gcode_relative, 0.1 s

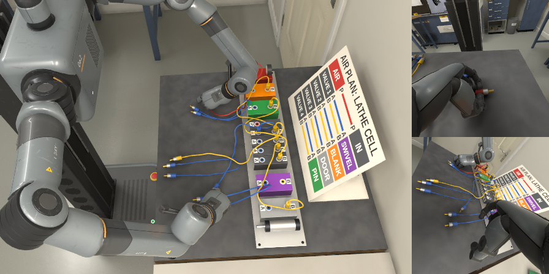R 438 -347 120, 0 -1 -100, 57 82 -1, 39, tips 17 9 116, 27 84 117, 6 44 75, -13 40 67. L 444 153 3, -10 47 -88, 92 39 11, 1, tips 17 -33 108, 25 -57 109, 6 -45 64, -14 -42 57. Base. Camera 451 -737 1137, -2 54 -84, 100 -4 -5

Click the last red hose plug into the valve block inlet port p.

T1 G91 G1 X0.0 Y0.0 Z0.0 A0.0 B0.0 C0.0 S39.2
T2 G91 G1 X0.6 Y-0.8 Z8.9 A-0.8 B-0.4 C0.2 S0.5
